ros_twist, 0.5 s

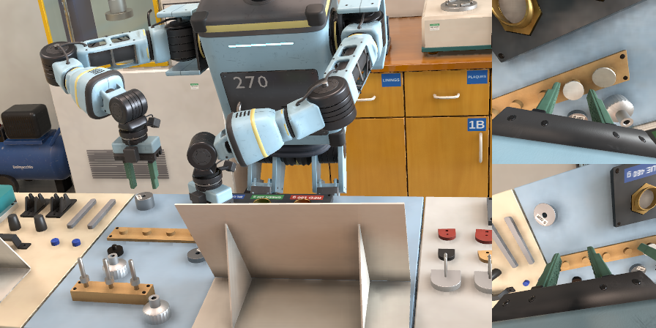R 385 -280 111, 0 0 -100, 1 100 0, 50. L 465 -73 28, 0 0 -100, 55 83 0, 52. Base. Camera 1873 501 862, -87 -29 -41, -27 96 -12

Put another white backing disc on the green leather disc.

right_twist: {linear: {x: 0.000, y: 0.000, z: 0.000}, angular: {x: 0.00, y: 0.00, z: 0.00}}
right_gripper: {position: 0.050}
left_twist: {linear: {x: 0.000, y: 0.000, z: 0.000}, angular: {x: 0.00, y: 0.00, z: -0.02}}
left_gripper: {position: 0.033}
cmd_vel: {linear: {x: 0.000, y: 0.000}, angular: {z: 0.000}}
